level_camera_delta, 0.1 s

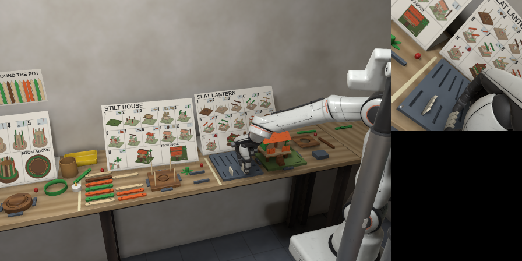R 209 831 1244, 8 100 3, -28 0 96, 17, tips 22 38 176, 22 92 178, 9 62 99, -14 57 88, -30 57 79. Base. Camera 871, 0 46 89, 100 1 0

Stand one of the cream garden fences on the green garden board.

R512465505500500500485t501518495i503480494m500500496r500501496l500501497
